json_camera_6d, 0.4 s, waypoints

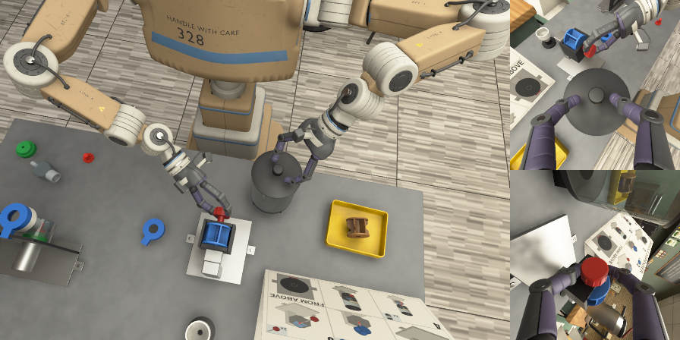R -81 106 799, 63 74 23, 56 -23 -80, 31, tips 0 -25 145, 0 22 144. L 64 -5 755, -58 55 61, -46 -83 31, 44, tips 0 31 146, 0 -30 146. Base. Camera 1740, 3 -37 -93
{"right": {"position": [-0.081, 0.106, 0.799], "rotation": [0.542, -0.627, 0.560, 0.559, -0.229, -0.797], "gripper": 0.031, "thumb": [0.000, -0.025, 0.145], "index": [0.000, 0.022, 0.144]}, "left": {"position": [0.064, -0.005, 0.755], "rotation": [-0.676, 0.102, -0.730, -0.460, -0.832, 0.310], "gripper": 0.044, "thumb": [0.000, 0.031, 0.146], "index": [0.000, -0.030, 0.146]}, "base": [0.000, 0.000, 0.000]}

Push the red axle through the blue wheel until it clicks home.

{"right": {"position": [-0.083, 0.103, 0.800], "rotation": [0.545, -0.621, 0.564, 0.563, -0.228, -0.795], "gripper": 0.016, "thumb": [0.000, 0.018, 0.120], "index": [0.000, -0.032, 0.105]}, "left": {"position": [0.059, 0.001, 0.762], "rotation": [-0.675, 0.101, -0.731, -0.461, -0.831, 0.311], "gripper": 0.044, "thumb": [0.000, 0.030, 0.146], "index": [0.000, -0.030, 0.146]}, "base": [0.000, 0.000, 0.000]}
